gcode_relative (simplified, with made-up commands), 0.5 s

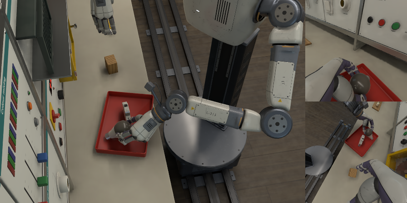R 291 -326 249, -43 -19 -88, 67 59 -45, 96, tips 15 -12 123, 21 106 124, 4 106 125, -13 107 122, -28 104 102. L 557 -56 63, 15 -69 -71, -98 -21 0, 50, tips 15 -9 124, 24 -75 125, 6 -74 125, -11 -43 56, -22 -42 51. Base. Camera 1072 468 1225, -47 -36 -81, -61 79 0

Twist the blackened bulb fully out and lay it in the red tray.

T2 G91 G1 X-4.1 Y11.6 Z-22.1 A0.0 B0.0 C0.0 S34.2
